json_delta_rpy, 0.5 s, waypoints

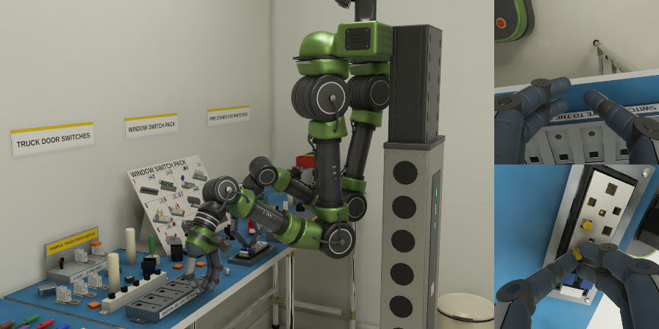R 359 115 41, -5 -9 -99, -90 -42 8, 0, tips 0 -8 146, 12 11 147, -12 6 146. L 276 494 47, 0 0 -100, 21 98 0, 13, tips 0 15 145, 12 -14 147, -12 -15 147. Base. Camera -423 1545 545, 47 -87 -16, -88 -48 -1

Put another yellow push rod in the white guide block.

{"right": {"position": {"x": 0.1, "y": 0.1, "z": -0.2}, "grip": 0.12, "thumb": {"thumb_x": 0.0, "thumb_y": -10.2, "thumb_z": -0.2}, "index": {"index_x": 0.0, "index_y": 3.9, "index_z": -0.1}, "middle": {"middle_x": 0.0, "middle_y": 7.2, "middle_z": 0.9}}, "left": {"thumb": {"thumb_x": 0.0, "thumb_y": -0.4, "thumb_z": 0.2}, "index": {"index_x": 0.0, "index_y": 0.1, "index_z": 0.0}, "middle": {"middle_x": 0.0, "middle_y": 0.1, "middle_z": 0.0}}, "base": {"forward": 0.0, "left": 0.1, "turn_left": 0.0}}
